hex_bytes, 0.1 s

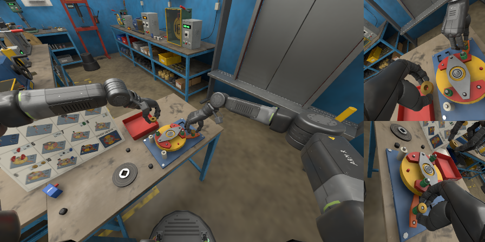R 66 511 432, 0 100 0, -100 0 4, 21, tips 16 30 124, 24 67 125, 6 65 124, -10 42 57, -22 42 51. L -143 413 425, 0 100 0, -56 0 -83, 27, tips 15 -26 124, 24 -69 125, 6 -67 125, -10 -43 56, -22 -42 51. Base. Head 0 45. Camera 579, 0 71 70, 100 0 0

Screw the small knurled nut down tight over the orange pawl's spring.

8077FA7FD80C807543C9D7FC7E57FE8008008007FF81180D8027F98608097E684D800800800800800800E07800800800800800800800800800800800800800800800800800800800800
